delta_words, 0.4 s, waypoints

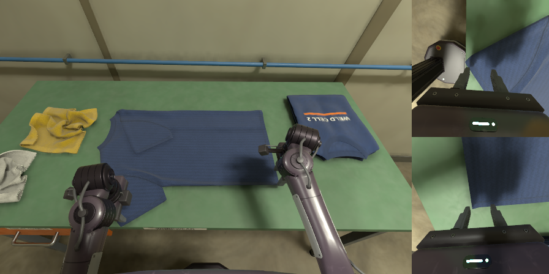R 252 627 321, 0 100 0, 0 0 100, 46. L -252 627 205, 0 100 0, 0 0 100, 48. Base. Head 0 52. Camera 1469, 0 79 61, 100 0 0

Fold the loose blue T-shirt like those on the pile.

R left 3 down 27 near 2 tipaway 0 L left 4 down 27 away 1 tipaway 0 B500500500
